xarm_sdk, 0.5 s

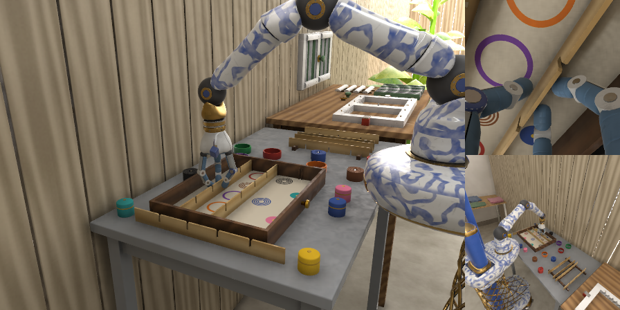R 607 -29 38, -4 1 -100, 96 -28 -4, 22, tips 0 -19 147, 17 9 147, -17 10 146. Base. Camera 328 940 458, 22 -92 -32, -97 -23 -2
arm.set_servo_cartesian([607.4, -28.7, 37.8, -177.7, -0.1, 74.0])
arm.set_gripper_position(134)
arm.move_thumb(0.0, -19.2, 146.6)
arm.move_index(16.5, 9.4, 146.7)
arm.move_middle(-16.8, 9.7, 146.5)
base.move(0.0, 0.0, 0.0)

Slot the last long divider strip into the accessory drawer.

arm.set_servo_cartesian([605.9, -17.7, 72.6, -179.0, 0.1, 70.0])
arm.set_gripper_position(135)
arm.move_thumb(0.0, -19.4, 146.5)
arm.move_index(16.1, 8.9, 146.7)
arm.move_middle(-16.7, 9.5, 146.8)
base.move(-0.1, -0.1, 0.0)
